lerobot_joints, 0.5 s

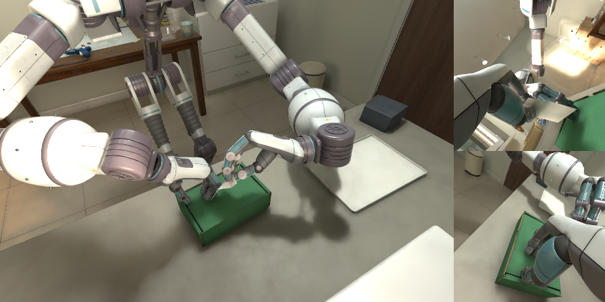R joints 72 60 -57 112 91 -62 -39, 606 -198 869, 0 0 -100, 18 98 0, 32, tips 21 31 153, 30 83 155, 6 84 155. L joints 72 17 -44 76 -52 82 72, 676 -124 964, -10 -83 -55, 64 37 -67, 0, tips 22 -50 153, 30 -64 155, 6 -63 154. Torso joints 455. Base. Camera 1005 -344 1420, -61 39 -69, 58 82 -5
{"right_j1.pos": 72.4, "right_j2.pos": 59.9, "right_j3.pos": -57.3, "right_j4.pos": 112.4, "right_j5.pos": 91.0, "right_j6.pos": -61.6, "right_j7.pos": -38.7, "right_grip.pos": 27, "right_thumb_x.pos": 21.0, "right_thumb_y.pos": 31.2, "right_thumb_z.pos": 153.2, "right_index_x.pos": 29.9, "right_index_y.pos": 83.2, "right_index_z.pos": 154.6, "right_middle_x.pos": 5.8, "right_middle_y.pos": 84.5, "right_middle_z.pos": 155.4, "left_j1.pos": 71.9, "left_j2.pos": 17.5, "left_j3.pos": -44.3, "left_j4.pos": 76.2, "left_j5.pos": -51.8, "left_j6.pos": 82.4, "left_j7.pos": 72.5, "left_grip.pos": 0, "left_thumb_x.pos": 21.8, "left_thumb_y.pos": -50.0, "left_thumb_z.pos": 152.7, "left_index_x.pos": 29.8, "left_index_y.pos": -63.6, "left_index_z.pos": 155.0, "left_middle_x.pos": 5.7, "left_middle_y.pos": -62.6, "left_middle_z.pos": 154.2, "t1.pos": 455.0, "forward.pos": 0.0, "left.pos": 0.0, "turn_left.pos": 0.0}

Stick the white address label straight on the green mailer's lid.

{"right_j1.pos": 73.1, "right_j2.pos": 66.1, "right_j3.pos": -54.2, "right_j4.pos": 113.6, "right_j5.pos": 94.9, "right_j6.pos": -61.8, "right_j7.pos": -37.2, "right_grip.pos": 26, "right_thumb_x.pos": 21.1, "right_thumb_y.pos": 32.2, "right_thumb_z.pos": 153.2, "right_index_x.pos": 29.6, "right_index_y.pos": 83.1, "right_index_z.pos": 154.6, "right_middle_x.pos": 5.8, "right_middle_y.pos": 83.4, "right_middle_z.pos": 154.7, "left_j1.pos": 73.6, "left_j2.pos": 17.4, "left_j3.pos": -43.9, "left_j4.pos": 73.3, "left_j5.pos": -51.4, "left_j6.pos": 83.9, "left_j7.pos": 71.8, "left_grip.pos": 0, "left_thumb_x.pos": 24.0, "left_thumb_y.pos": -69.1, "left_thumb_z.pos": 145.5, "left_index_x.pos": 29.0, "left_index_y.pos": -48.3, "left_index_z.pos": 148.5, "left_middle_x.pos": 6.6, "left_middle_y.pos": -55.6, "left_middle_z.pos": 150.2, "t1.pos": 455.3, "forward.pos": -0.1, "left.pos": -0.1, "turn_left.pos": 0.0}
